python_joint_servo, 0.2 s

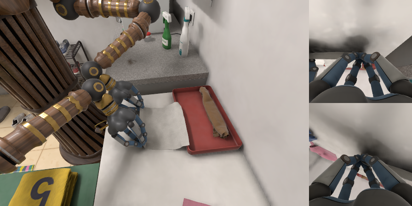R joints 52 81 -107 131 34 -87 12, 654 -200 861, 59 -13 -79, 28 96 6, 5, tips 0 -10 180, 10 0 182, -2 15 180, -8 2 180. L joints 14 89 -110 125 51 -100 93, 566 -14 860, 56 20 -81, -79 42 -45, 0, tips 0 6 178, 9 -4 180, -6 -9 183, -14 2 181. Torso joints 253. Base. Camera 834 -444 1419, -26 62 -74, 94 33 -5
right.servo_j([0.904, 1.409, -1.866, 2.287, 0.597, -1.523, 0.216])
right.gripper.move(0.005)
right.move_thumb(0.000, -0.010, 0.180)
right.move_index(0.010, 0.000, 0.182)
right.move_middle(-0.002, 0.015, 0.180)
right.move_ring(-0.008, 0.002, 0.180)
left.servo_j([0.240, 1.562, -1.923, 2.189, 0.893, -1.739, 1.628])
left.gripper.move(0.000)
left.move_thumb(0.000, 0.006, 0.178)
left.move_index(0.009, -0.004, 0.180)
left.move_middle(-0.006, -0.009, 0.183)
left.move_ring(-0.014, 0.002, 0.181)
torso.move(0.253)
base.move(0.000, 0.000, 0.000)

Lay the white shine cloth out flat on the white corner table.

right.servo_j([0.922, 1.404, -1.879, 2.311, 0.585, -1.532, 0.225])
right.gripper.move(0.000)
right.move_thumb(0.000, 0.013, 0.165)
right.move_index(-0.025, 0.000, 0.157)
right.move_middle(0.000, -0.018, 0.158)
right.move_ring(0.023, 0.000, 0.156)
left.servo_j([0.225, 1.550, -1.923, 2.199, 0.892, -1.759, 1.649])
left.move_thumb(0.000, -0.013, 0.165)
left.move_index(-0.024, 0.000, 0.156)
left.move_middle(0.000, 0.029, 0.158)
left.move_ring(0.021, 0.000, 0.157)
